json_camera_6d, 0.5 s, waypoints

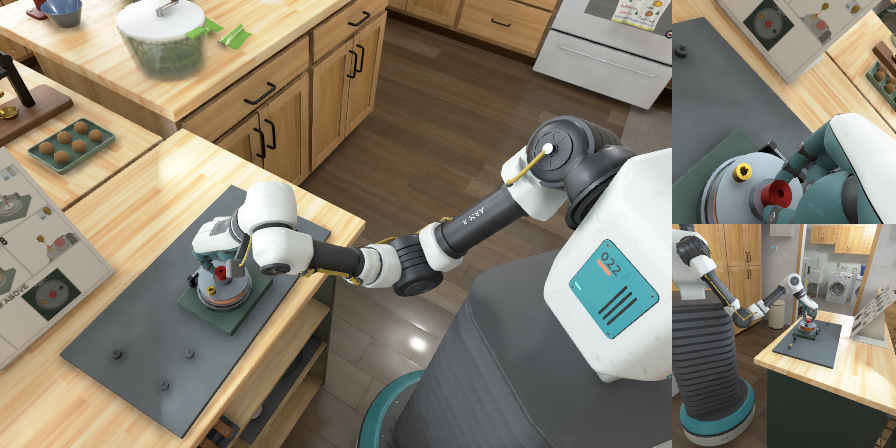R -213 87 821, -6 63 77, -96 -23 12, 7, tips 14 32 124, 15 63 125, 6 44 65, -10 40 58, -21 40 53. Camera 798, 6 -63 -77
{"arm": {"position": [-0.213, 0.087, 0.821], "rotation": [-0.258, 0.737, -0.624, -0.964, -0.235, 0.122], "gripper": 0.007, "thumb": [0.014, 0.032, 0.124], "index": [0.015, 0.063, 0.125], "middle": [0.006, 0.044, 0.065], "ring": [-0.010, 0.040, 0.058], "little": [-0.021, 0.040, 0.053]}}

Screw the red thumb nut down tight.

{"arm": {"position": [-0.214, 0.088, 0.820], "rotation": [-0.466, 0.670, -0.578, -0.883, -0.396, 0.252], "gripper": 0.000, "thumb": [0.020, 0.071, 0.103], "index": [0.023, 0.026, 0.105], "middle": [0.006, 0.045, 0.063], "ring": [-0.011, 0.042, 0.056], "little": [-0.021, 0.042, 0.051]}}
